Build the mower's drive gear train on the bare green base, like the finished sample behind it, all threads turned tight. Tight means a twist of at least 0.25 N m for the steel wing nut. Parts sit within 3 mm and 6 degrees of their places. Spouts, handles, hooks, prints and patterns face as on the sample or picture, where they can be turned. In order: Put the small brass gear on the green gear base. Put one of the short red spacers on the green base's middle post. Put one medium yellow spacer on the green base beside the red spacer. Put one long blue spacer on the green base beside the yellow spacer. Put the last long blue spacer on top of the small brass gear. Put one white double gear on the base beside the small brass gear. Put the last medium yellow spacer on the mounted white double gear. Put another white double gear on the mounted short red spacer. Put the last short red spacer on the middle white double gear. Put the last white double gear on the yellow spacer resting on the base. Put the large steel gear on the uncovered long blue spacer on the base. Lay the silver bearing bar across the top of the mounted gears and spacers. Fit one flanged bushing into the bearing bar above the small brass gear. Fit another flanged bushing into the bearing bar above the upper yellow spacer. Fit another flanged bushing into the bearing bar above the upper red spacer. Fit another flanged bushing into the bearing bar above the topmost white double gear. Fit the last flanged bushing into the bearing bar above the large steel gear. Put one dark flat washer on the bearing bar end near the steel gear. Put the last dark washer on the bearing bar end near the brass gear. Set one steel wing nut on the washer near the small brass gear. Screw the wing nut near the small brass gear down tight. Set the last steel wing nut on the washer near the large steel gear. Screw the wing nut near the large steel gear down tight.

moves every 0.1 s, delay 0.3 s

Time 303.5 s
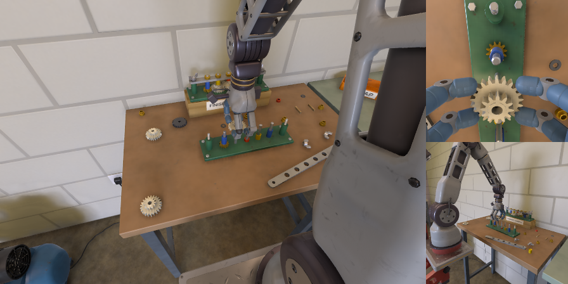C548 R522605358500600498475502597037t518474630i518526630m482526630r482473630e537474296 E485548

R500502499501495500500
R500503499501491500500
R500505499501492500500
R500507500500496500500
R500513500
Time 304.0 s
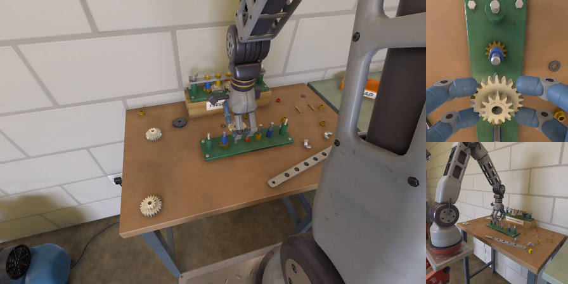C548 R523606358500600499470501595037t518474630i518526630m482526630r482473630e537474296 E485548

R500519500
R500524499
R500525499
R500523500
R500519500
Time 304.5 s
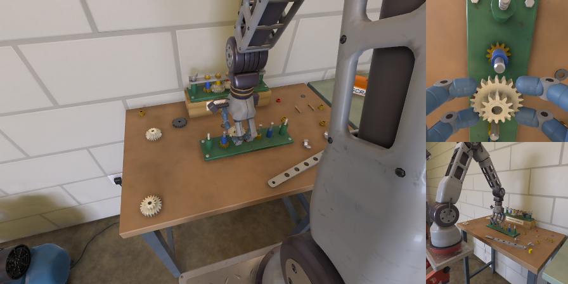C548 R523613358500600499465501594037t518474630i518526630m482526630r482473630e536475300 E485548

R500511500
hold
hold
R500501500t500504499i500493498m500494498r500507498
R500502500t500501499i500497499m500498499r500502499
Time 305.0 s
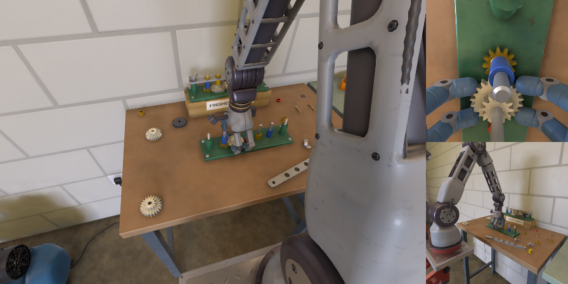C548 R523622358500600499465501594037t518474630i518526630m482526630r482473630e534479308 E485548

R500502500t500499500i500501500m500501500r500499500
R500501500
Rt500499500
Ri500501500m500501500r500499500
Rt500497500i500503500m500503500r500497500
R500498500t500496500i500504500m500504500r500496501
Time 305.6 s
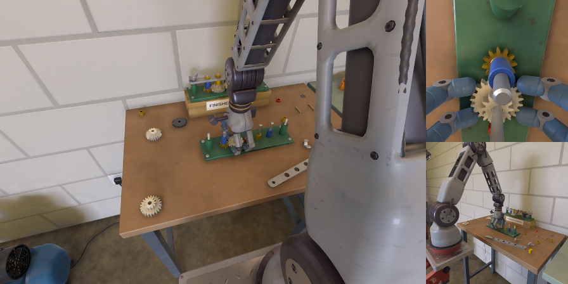C548 R523622358500600500465501594040t518472630i518528630m482528630r482472630e534480309 E485548

R501488500i500502500m500503500r500497501
R505476500500499500500i500501500r500499500
R519462500500496500500
R535455500500493500500i500501501
R552464500500491500500
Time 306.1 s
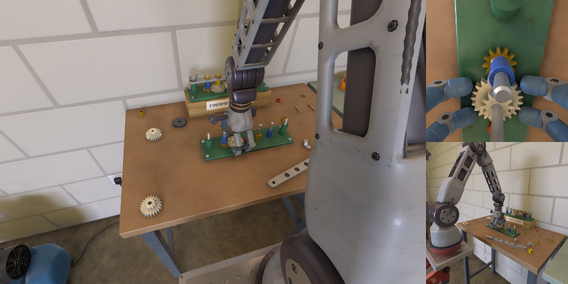C548 R523621358500600499465501594047t518468630i518531630m482531630r482468631e534479307 E485548

R564482500500489499500m500500501
R570495500500487499500
R571498499500486499500t500500501
R572500500499487499500
R572501499499487499500
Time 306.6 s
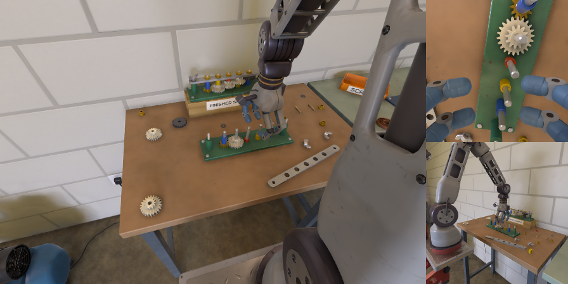C548 R543604358500600500453500588048t518468630i518532631m482532630r482468630e545472293 E485547

R572501500500487499500
R572501500500487499500
R572502500500486499500
R570506500500486499500
R564519500500486499500
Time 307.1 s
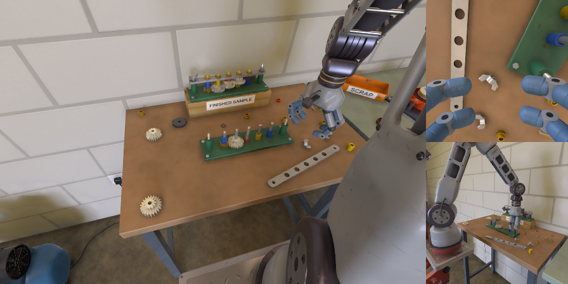C548 R579603358499600500434500575049t518468631i518532631m482532631r482468630e558473295 E485548

R555532500500486499500
R535536500500488499500
R516530501500492499500
R503518501
R500507500
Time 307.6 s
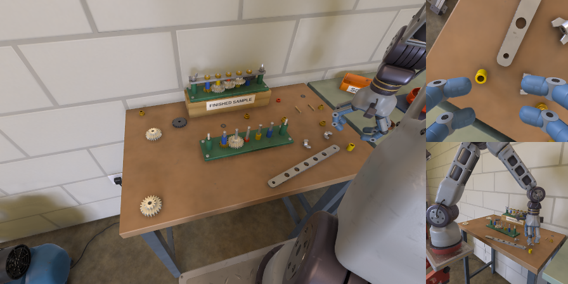C548 R613610358499600500417499556049t518468631i518532631m482532631r482468630e576480302 E485548

R499501500
hold
hold
hold
R500505500t500503500i500497500m500497500r500503501
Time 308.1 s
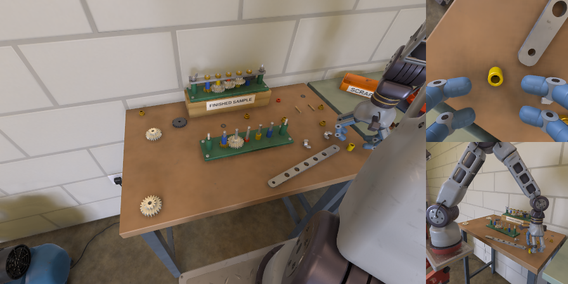C548 R617618358500600500414500550049t518468631i518532631m482532631r482468630e581484307 E485548

R501510500499500500500t500507500i500493500m500494500r500507501
R501512500t500510499i500490499m500491499r500510500
R501511500t500510500i500489500m500489500r500511500
R500507500t500510500i500489500m500488500r500511500
R500504500t500507500i500488500m500488500r500511500
Rt500506500i500495500m500495500r500506500
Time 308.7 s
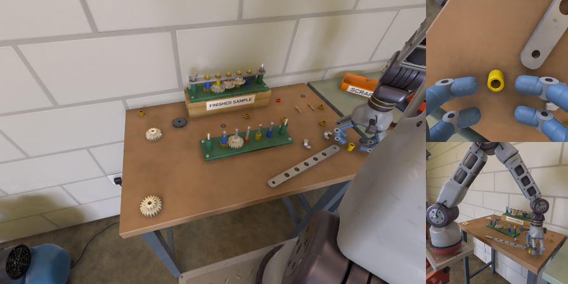C548 R617622358500600499414500550032t518476631i518524631m482525631r482476631e582486309 E485548

Rt500506500i500495500m500495500r500505500
Rt500496499i500497498m500497498r500503498
Rt500497497i500492495m500494496r500506496
Rt500500496i500489493m500492494r500508494
Rt500504497i500493496m500494496r500506496
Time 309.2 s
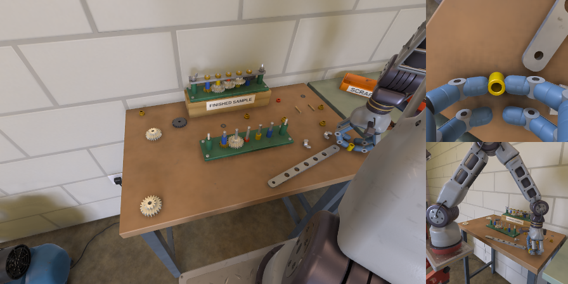C548 R617623358500600499414500550013t518486631i518515631m482513631r482488631e583487310 E485548

Rt500508498i500492498m500493498r500507498
hold
Ri500491497m500493499
Rt501507497i500489495m500493497r500507497
Rm500493497
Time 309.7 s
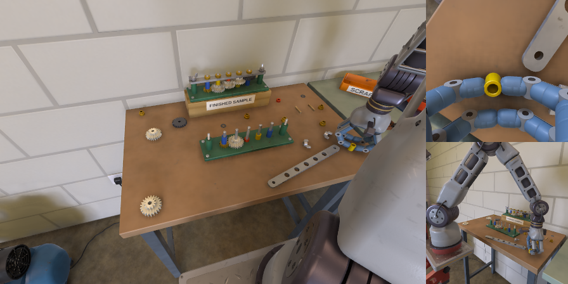C548 R617623358500600499414500550011t518483629i518511630m482506627r482494627e583487310 E485548

R500499500t500506498i500490495m500494497r500506497
R500496500t500505498i500491496m500495498r500505498
R500487500500499500500i500492496m500496498
R499476500t500504498m500497498r500504498
R496458501500497500500i500493497m500497499r500503499
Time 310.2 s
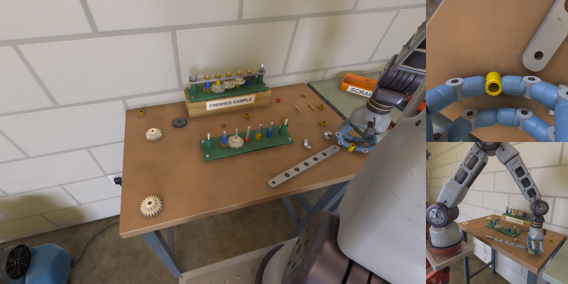C548 R617623358500600499414500550011t519484630i518511631m482506629r482494629e583487310 E485548

R488448501500496500500t500503499i500494497m500498499r500502499
R466459502500495500500
R444482503500495500500i500495497m500499499
R431496504500495500500r500501499
R430499504500496501500
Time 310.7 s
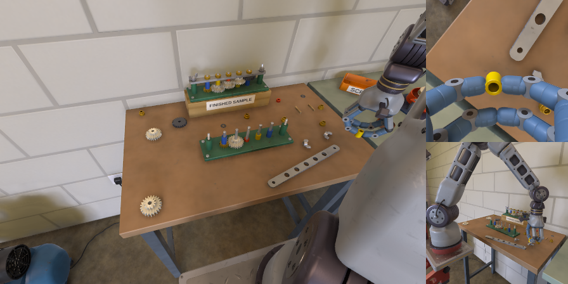C548 R614605359500600499411500546012t519483631i518511631m482506629r482494629e576480302 E485548

R429501504499495501500
R429501504500495501500m500498499r500502499
R429501504500495501500i501494497r500503499
R430500504500496501500i501494497m500497499
R430501504500495501500i501494497
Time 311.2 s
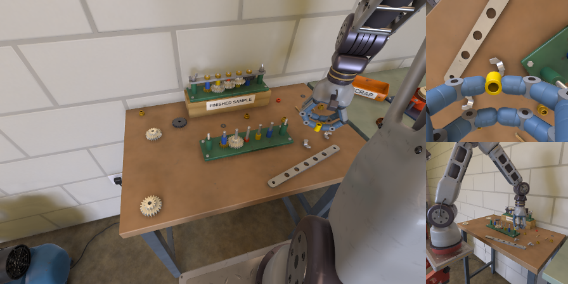C548 R582603360501600499408501539012t519483631i518511631m482507629r482493629e559474296 E485548

R430501504500495501500i501494497
R431501504500495501500i501494497m500498499r500502499
R434501504500496501500i501495497
R448502503500497501500i501495498
R465504503500498501500i501495498
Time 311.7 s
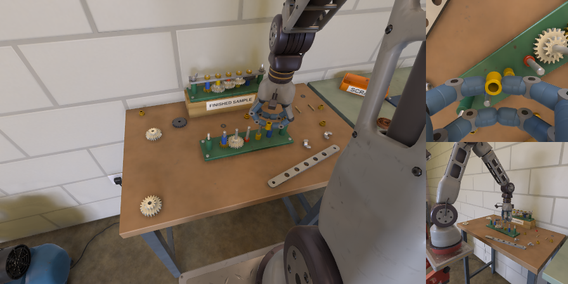C548 R543603362501600499405501530012t519483631i518511631m482506629r482494629e546473295 E485548

R483503502i501495498
Ri501495497m500499499r500501499
Ri501495497
Ri501495497
Ri501495497m500498499r500502499
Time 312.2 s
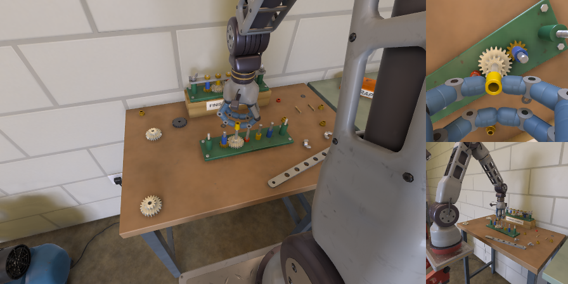C548 R523604363501600499404501526012t519483631i518511631m482506629r482494629e537474298 E485548

R500503500i501494497
R501506500i501494497m500497499r500503499
R501508500i501494497
R500508500i501494497
R500510500i502494498m500498499r500502499
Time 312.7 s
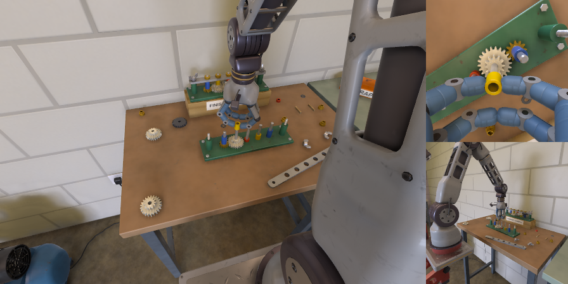C548 R523605363500600499404501526012t519483631i518511631m482507629r482493629e537474298 E485548

R500512500i502495498
R500509500i502495498
Ri502495497
Ri502495497m500499499r500501499
Ri502495497
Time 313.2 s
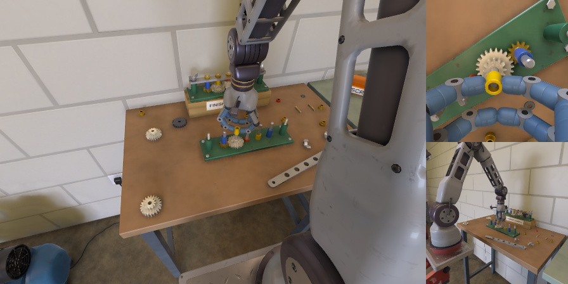C548 R523609363500600499404501526012t519483631i518511631m482506629r482494629e537476301 E485548

R500501500t500502499i501496498
R500507500t500501500i500499500m500499500r500501500
R500513500t500499500i500501500m500500501r500500501
R500513500m500501500r500499500
R500510500t500499500
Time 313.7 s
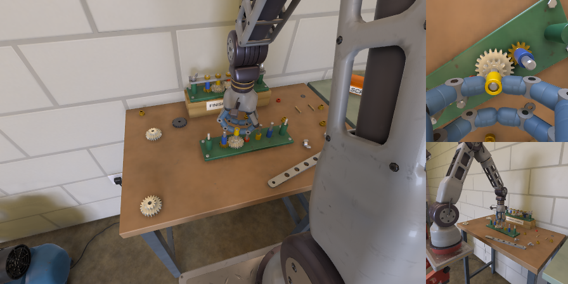C548 R523610363500600499404500526012t519483631i518511631m482507629r482493629e536476302 E485548

R500506500t500499500i500501500m500502500r500499500
Rt500497500i500503500m500503500r500497500
Rt500494499i500508499m500509500r500491500
R500498500t500493499i500510499m500513500r500486500
R500490500t500492500i500511500m500515501r500485501
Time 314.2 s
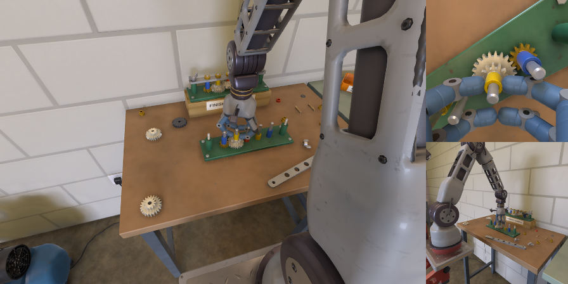C548 R523615363500600499404501526016t519481631i518513631m482508630r482492630e536478306 E485548

R497480501500501500500t500491501i500511500m500514501r500486501
R483473503500506500500t500492503i500510500m500512500r500488500
R465473504500512500500t500496502m500508500r500492500
R448482506500518500500t500500499m500504500r500496500
R438493507500522500500
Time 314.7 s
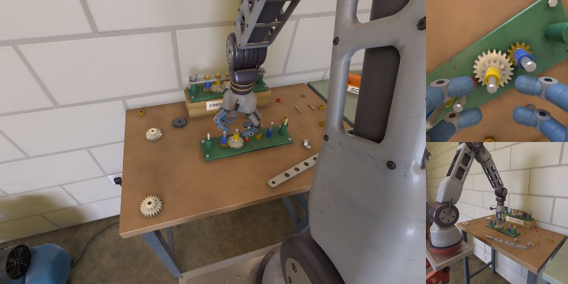C548 R522610363500600499404500528042t519469631i518527631m482526631r482474631e536477303 E485548

R434500507500524500500
R434500506500525500500
R434501507500525501500
R433501508500524501500
R434501507500524501500
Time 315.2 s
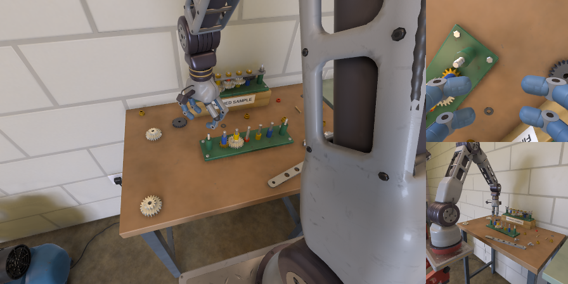C548 R494604366501600499420501560049t519468631i518532631m482532630r482468630e526478302 E485548

R436505507501525501500
R447520506501525501500
R461536504500524501500
R480537502500518501500
R494528501500511500500
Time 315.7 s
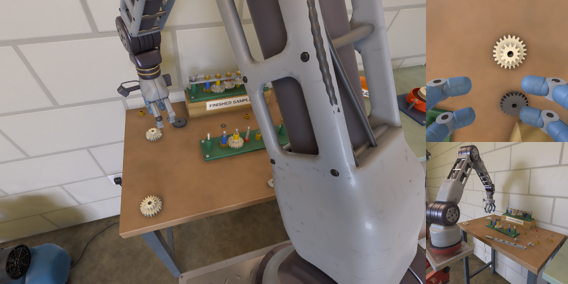C548 R460605370501600500453501588049t519468631i518532631m482532630r482468630e508486308 E485548

R500515501
hold
R501500500501500501500
hold
hold
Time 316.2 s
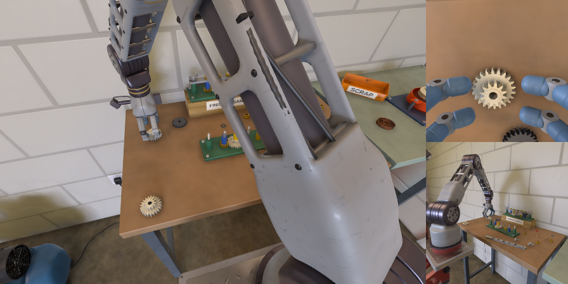C548 R452619370501600499474501597049t519468631i518532631m482532630r482468630e498496315 E485548

R501506498
R502512497
R501516497499500500500
R501514499
R500510500
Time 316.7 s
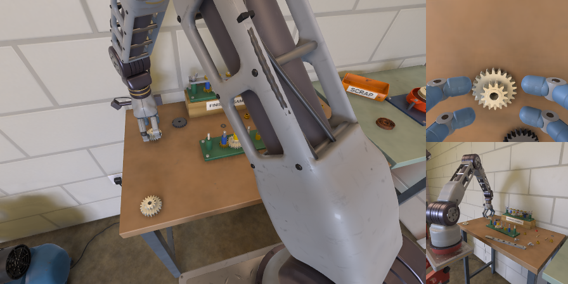C548 R453621370501600500474500597049t519468631i518532631m482532630r482468630e499496315 E485548

R500506500
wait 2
R500502500t500503500i500497501m500497501r500503501
R500501500t500507500i500493501m500493501r500507501
Rt500510500m500495500r500505500
Rt500505500i500495500m500495500r500505500
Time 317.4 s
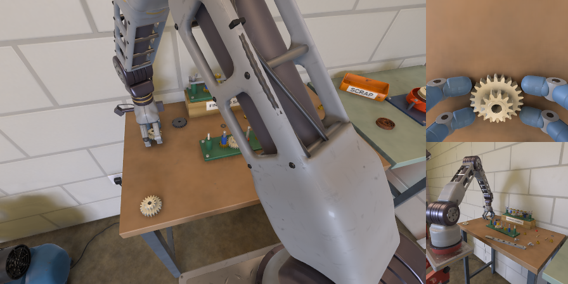C548 R453626370500600499474501597048t519468631i518532630m482532630r482468630e497498317 E485548

Rt500500499i500497499m500497499r500502499
Rt500502497i500493497m500493497r500506497
Rt500505497i500489496m500489496r500510496
Rt500506497i500489496m500489496r500511496
hold
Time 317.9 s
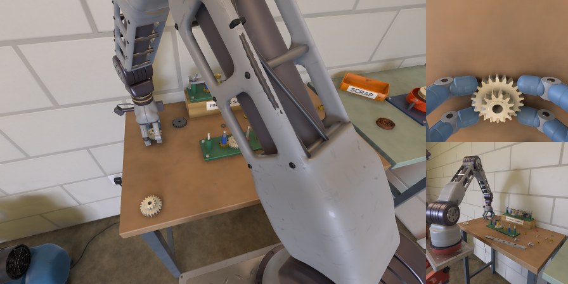C548 R453625370500600499474501597039t519473631i518528631m482528631r482473631e497498317 E485548

hold
R500500500
R500497500
R500488500
R502476500
R510460499
R521449497
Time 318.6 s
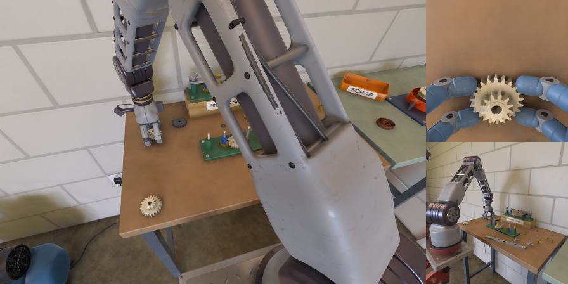C548 R453625369501600499474501597037t519473630i518526630m482526630r482473630e497498317 E485548

R539454495
R555470494
R565486493
R568495492
R569499492
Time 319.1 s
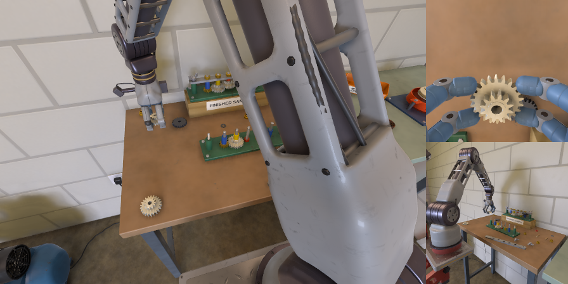C548 R462606368500600499474501597037t519473630i518526630m482526630r482473630e508487308 E485548

R569499492
R568500492
R568500492
R567502493
R564504493
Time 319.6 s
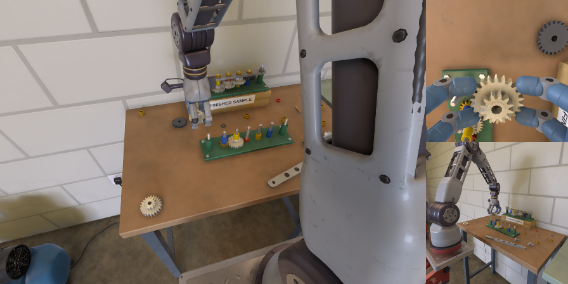C548 R496602365500600499474501597037t519473630i518526630m482526630r482473630e526477301 E485548

R548508495
R530509497
R513507499
hold
hold
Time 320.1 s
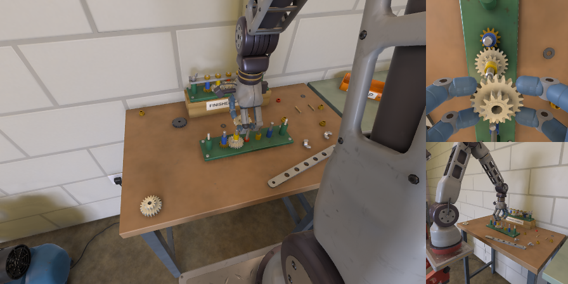C548 R528604361499600499474501597037t519473630i518526630m482526630r482473630e540473296 E485548

R500500500500501499500
hold
hold
R500501500500492500500
R500503499500486500500
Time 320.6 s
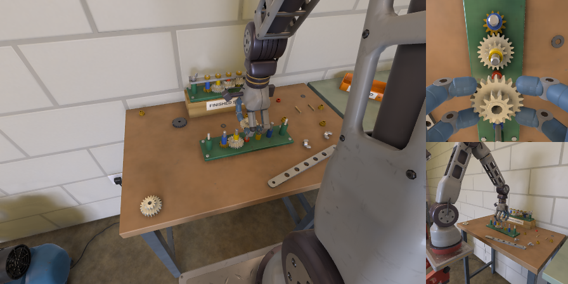C548 R532606361500600499475501597037t519474630i518526630m482526630r482473630e541474297 E485548

R501506499500488500500
R501509500
R500517500
R500524500
R500526500
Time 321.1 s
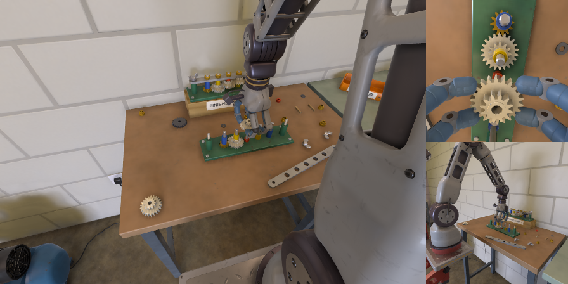C548 R532607360501600499462501593037t519474630i518526630m482526630r482473630e540474298 E485548

R500523500
R500514500
hold
R500500500
hold
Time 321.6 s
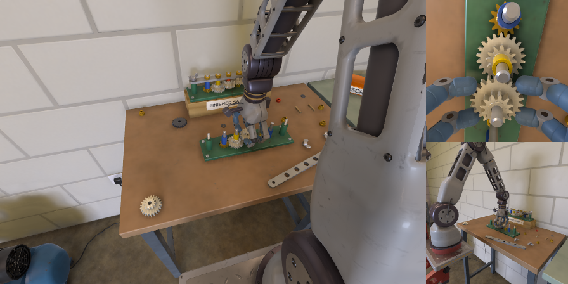C548 R532618361501600499461501592037t519474630i518526630m482526630r482474630e539478306 E485548

Rt500504499i500493497m500493497r500508497
R500501500t500501499i500497499m500497499r500503499
R500502500t500499500i500500501m500500501r500500501
R500502500500499500500i500501500m500501500r500499500
R500501500t500499500
R500501500i500501499m500501499r500499499
Rt500497500i500503500m500503500r500497500
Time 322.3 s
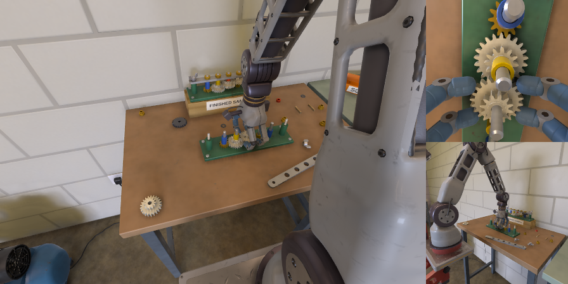C548 R532620361501600499461501592039t519472630i518527631m482527631r482472631e539479308 E485548

Rt500496500i500504500m500504500r500496500
R501497500t500497500i500503500m500503500r500497500
R503489501
R510480503
R530477509500499500500t500500501i500500501m500500501
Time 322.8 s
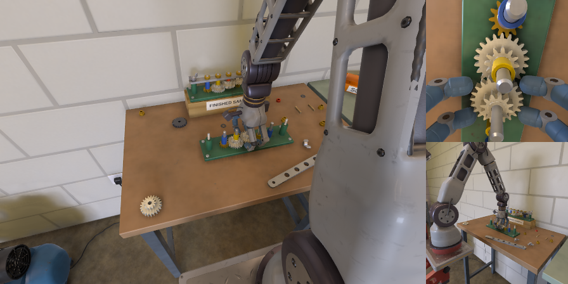C548 R532620361501600499461501592045t519469630i518530630m482530630r482469630e539479308 E485548

R550479515500497500500
R563486520500496500500
R565490523500496500500
R562494531500495500500
R555496540500493499500
